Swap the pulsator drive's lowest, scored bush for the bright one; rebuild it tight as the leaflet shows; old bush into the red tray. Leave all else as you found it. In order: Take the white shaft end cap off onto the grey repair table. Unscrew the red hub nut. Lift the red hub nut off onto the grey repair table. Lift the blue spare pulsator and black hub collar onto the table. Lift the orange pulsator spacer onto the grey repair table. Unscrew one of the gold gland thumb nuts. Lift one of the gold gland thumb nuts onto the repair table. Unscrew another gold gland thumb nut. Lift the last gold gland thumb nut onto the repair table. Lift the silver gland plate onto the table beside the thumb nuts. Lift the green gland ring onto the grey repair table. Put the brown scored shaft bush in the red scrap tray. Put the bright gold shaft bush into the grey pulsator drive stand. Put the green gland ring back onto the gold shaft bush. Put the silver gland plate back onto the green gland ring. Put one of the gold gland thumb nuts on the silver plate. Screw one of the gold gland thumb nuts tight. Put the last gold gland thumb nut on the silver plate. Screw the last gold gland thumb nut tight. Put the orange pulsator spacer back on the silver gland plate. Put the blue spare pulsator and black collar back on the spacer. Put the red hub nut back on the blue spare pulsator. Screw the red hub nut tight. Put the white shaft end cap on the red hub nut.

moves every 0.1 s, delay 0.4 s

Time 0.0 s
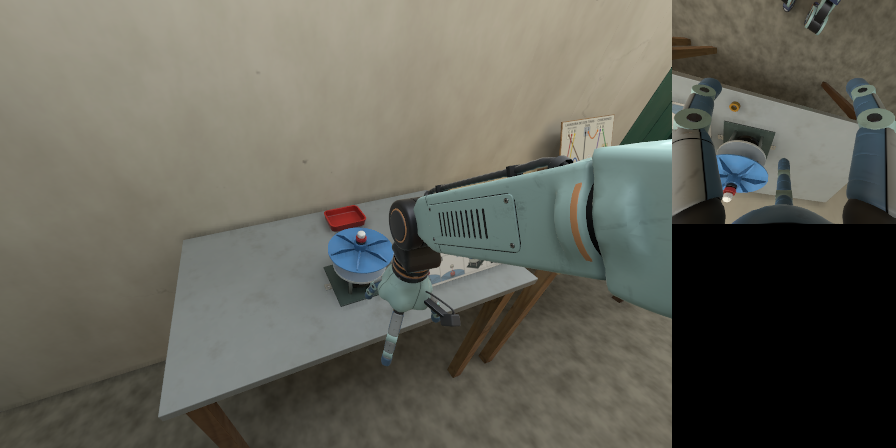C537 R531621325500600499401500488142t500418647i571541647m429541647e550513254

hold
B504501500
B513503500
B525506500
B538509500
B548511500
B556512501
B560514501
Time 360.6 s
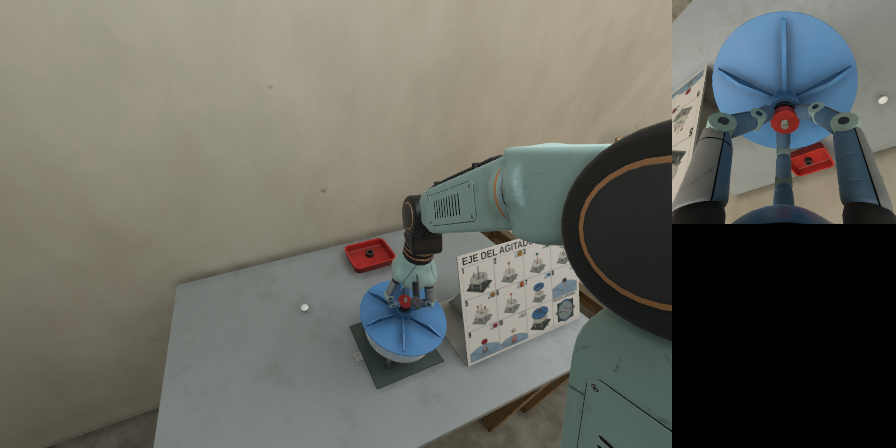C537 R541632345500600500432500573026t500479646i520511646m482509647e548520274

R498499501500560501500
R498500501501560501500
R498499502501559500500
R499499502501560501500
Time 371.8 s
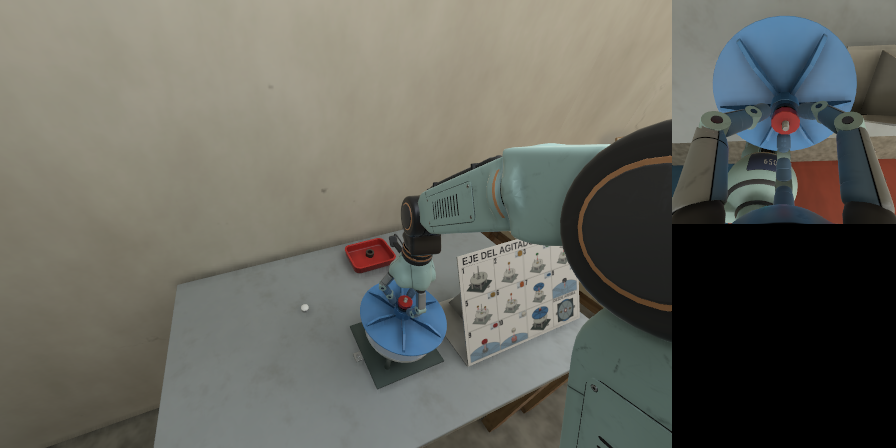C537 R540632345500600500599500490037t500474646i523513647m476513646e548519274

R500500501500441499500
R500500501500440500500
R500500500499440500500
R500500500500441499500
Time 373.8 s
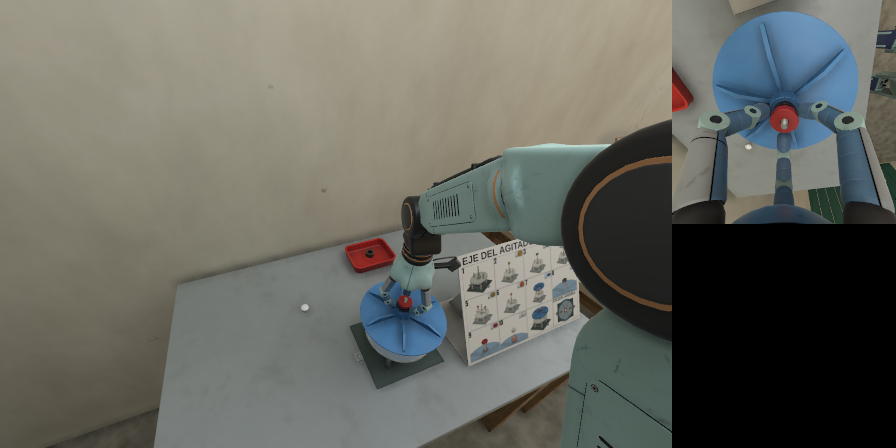C537 R540632345500600500468500405038t500473646i523513646m476513646e548519274

hold
Rt500504500i496498500m504498500
hold
Ri496498500m504498500
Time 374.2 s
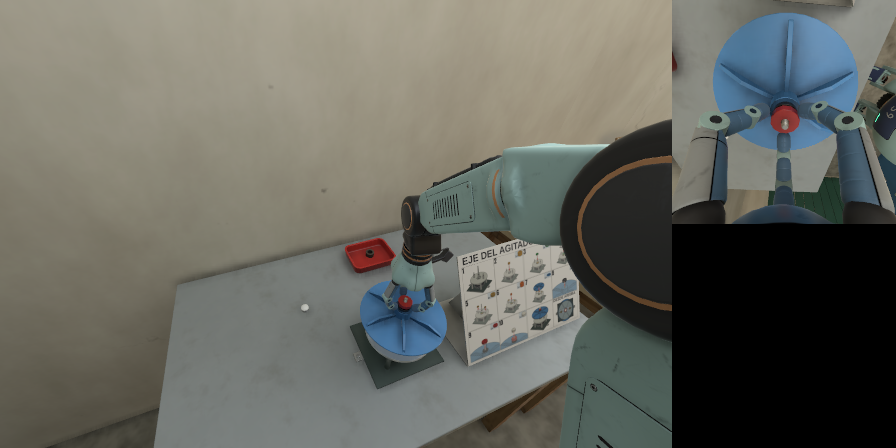C537 R540632345500600500489500401038t500473646i523513646m476513646e548520275

Rt500504501i501500500m504498500
Ri501500500m504498500
Rt500499500m504498500
Rt500503498i493496498m504498498
Rt500508496i487493495m509494495
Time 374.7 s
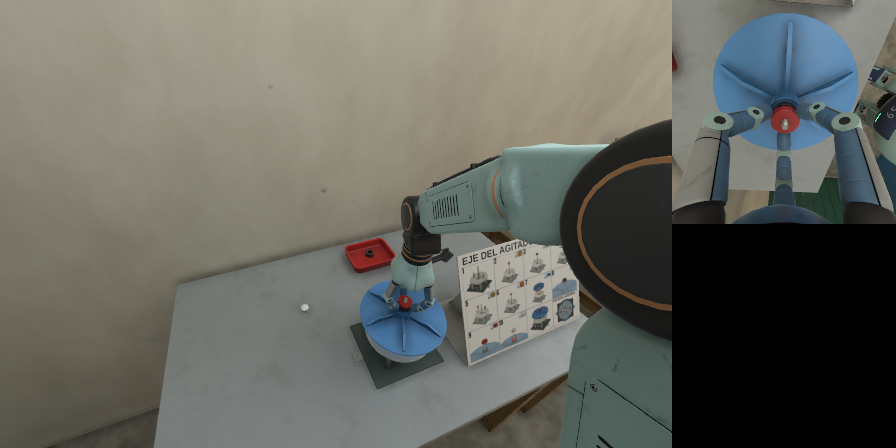C537 R540632345500600500489500401031t500477646i521512647m480511647e548520275

R500500500500504500500t500510496i486492494m511493494
R501500500500525500500m511494494
R501500500500548501500
R501500500500558501500m512494494
R501500499500559500500t500511495i486492493m513494493
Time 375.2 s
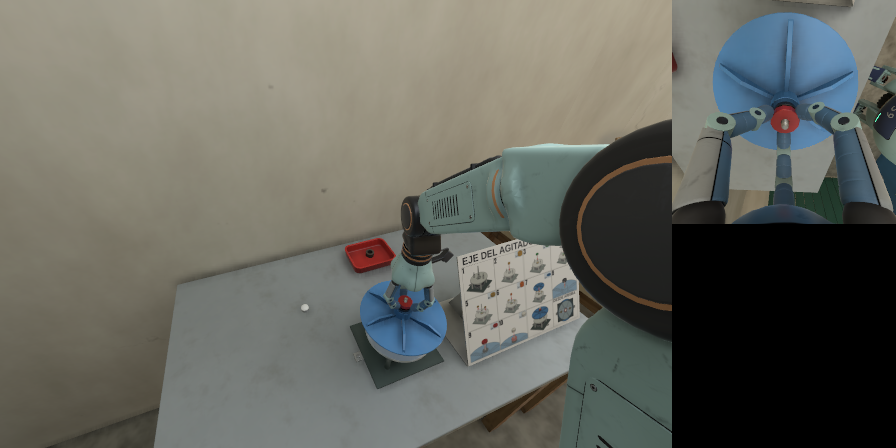C537 R540633345500600500488500401027t500478646i520511647m482510646e548520275

R500500499500560500500t500512495i484492492m515493492
R500500499500560501500t500513495i484491492m516492492
R500500499500560501500
R500500499500561500500
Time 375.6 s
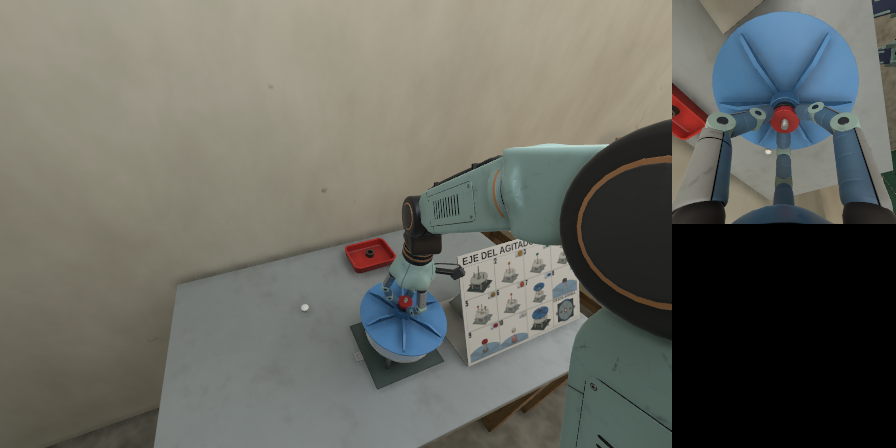C537 R541633345500600500427500431027t500479646i520511646m483509646e548520275

R499500498500560500500
R499500499500561501500
R499500499500561501500
R498500499500561501500
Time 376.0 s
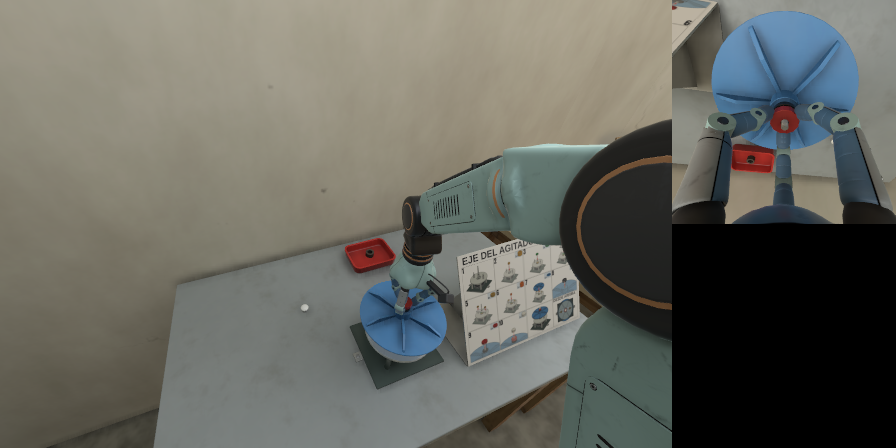C537 R541633346500600500401500513026t500479646i520511646m483509646e548520275

R498500499501560501500
R498500500501560500500
R498500500500560500500
R498500501500560501500
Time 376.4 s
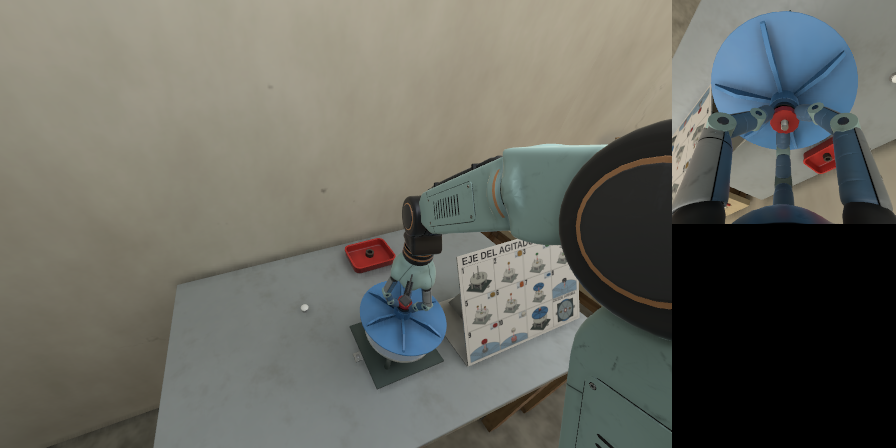C537 R541633345500600500450500586026t500479646i519511646m482509646e548520275

R498500501501560501500m517493491
R498500501501561501500
R498500501501560501500
R499500502501560500500
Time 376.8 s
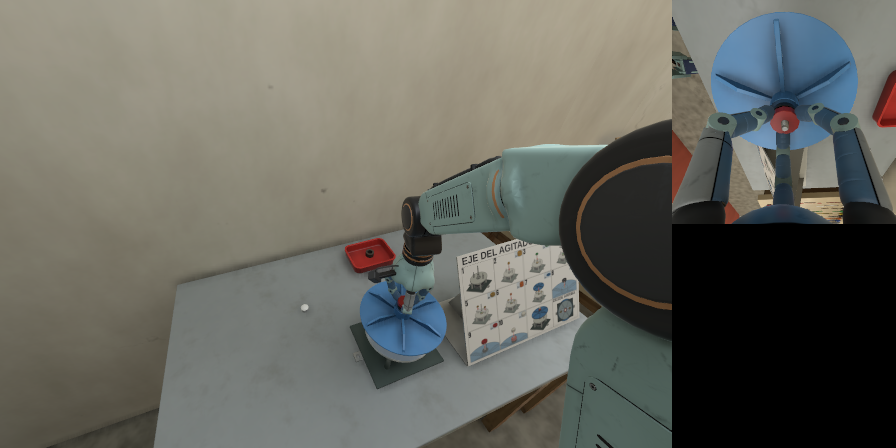C537 R541633345500600499536500593026t500479646i519512646m482509646e548520275

R499500502500560500500
R499500502501560501500
R500500502501561500500
R500500501500560500500
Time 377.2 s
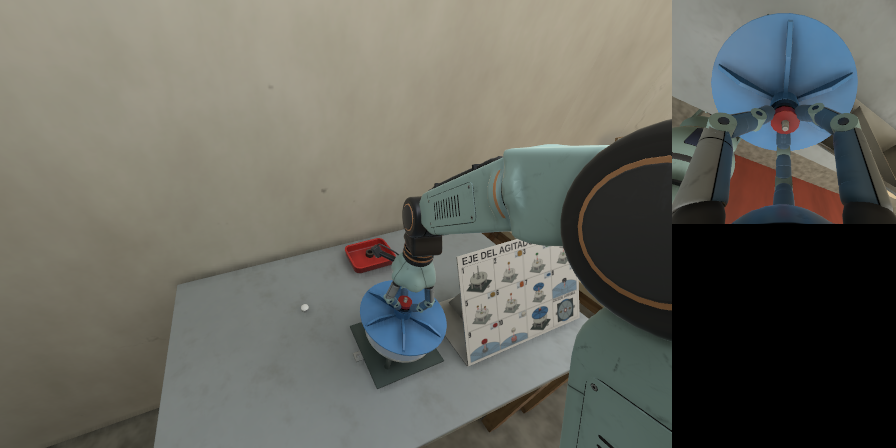C537 R541633345500600500596500529026t500479646i519512646m482510646e548520275

R500500501500560500500
R501500501501555500500i484490492m516493492
R501500501501535500500
R501500501500513500500
